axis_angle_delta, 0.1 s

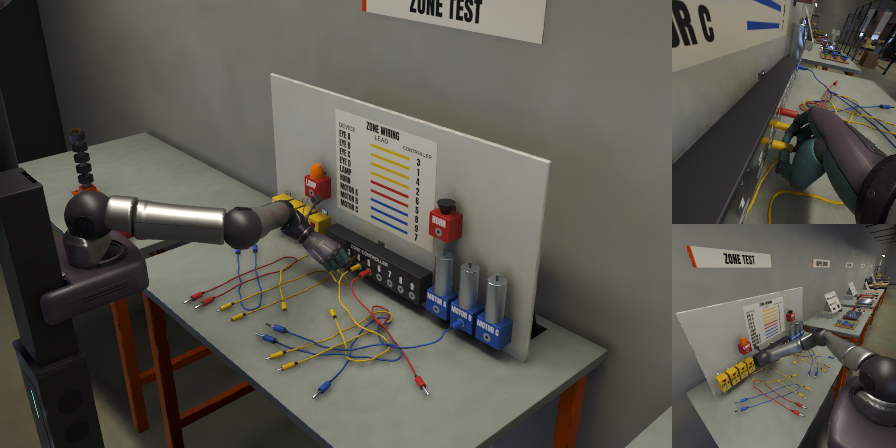R 696 -156 51, 49 -18 -86, -6 -98 17, 0, tips 15 35 106, 18 56 108, 6 45 62, -10 43 56, -22 42 51. Base. Camera -442 -1529 1077, 56 70 -45, 77 -64 -2

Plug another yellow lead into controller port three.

position: 1.1 0.1 0.0; rotation: -0.06 -0.62 0.78 0.3; gripper: 0.0; thumb: 0.6 2.1 -1.3; index: 0.5 -2.1 -1.6; middle: 0.0 -0.1 0.1; ring: 0.0 0.0 0.0; little: 0.1 -0.1 0.1
base: 0.0 0.0 0.0
